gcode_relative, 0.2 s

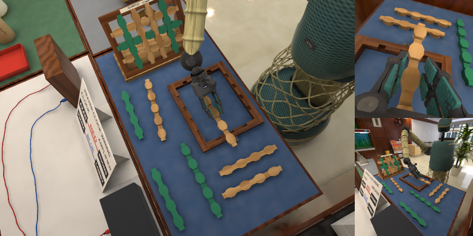R 698 51 97, -2 77 -64, 100 -4 -8, 33. Camera 978 395 1036, -13 -39 -91, -88 47 -7

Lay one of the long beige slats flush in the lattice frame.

G91 G1 X-41.3 Y-28.1 Z-4.8 A0.2 B3.4 C-0.7 S0.3
